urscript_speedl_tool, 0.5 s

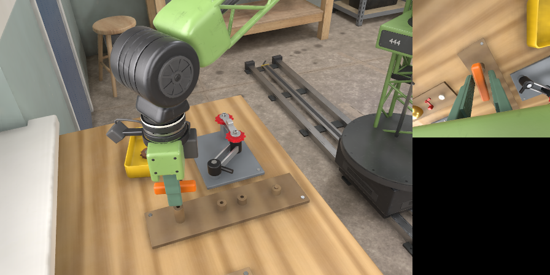R -81 445 428, 0 100 0, -4 0 100, 30. Camera 517, -4 60 80, 100 7 0

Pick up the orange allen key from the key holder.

speedl(in_tool([0.000, 0.000, 0.046, 0.00, 0.00, 0.00]), a=5)
rq_move(182)
